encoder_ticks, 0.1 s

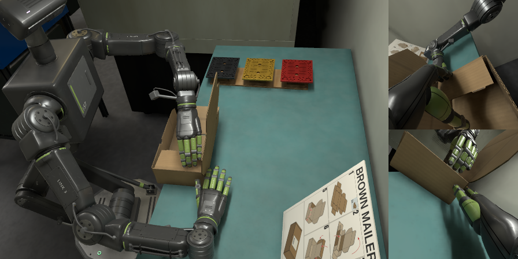R joints 37 40 -18 57 112 -90 -88, 509 -287 832, 8 53 -84, 14 83 54, 29, tips 56 104 74, 26 143 97, 5 153 102, -18 145 97, -40 123 85. L joints 82 10 -84 87 93 -49 -15, 437 -161 932, 1 -17 -99, -5 98 -17, 96, tips 15 12 123, 21 -106 124, 4 -106 126, -13 -107 122, -28 -103 103. Torso joints 374. Base. Camera 579 -837 1690, -11 71 -69, 99 5 -11
2474,2507,1847,2699,3322,1021,1047,29,56,104,74,26,143,97,5,153,102,-18,145,97,-40,123,85,2978,2163,1095,3034,3102,1495,1873,96,15,12,123,21,-106,124,4,-106,126,-13,-107,122,-28,-103,103,374,0,0,2048

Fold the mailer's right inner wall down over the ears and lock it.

2474,2506,1848,2698,3322,1020,1044,29,56,104,75,28,143,97,5,153,102,-18,145,97,-40,123,85,2981,2159,1088,3028,3099,1486,1879,96,15,12,123,21,-106,124,3,-101,126,-12,-107,122,-28,-105,102,374,0,0,2048
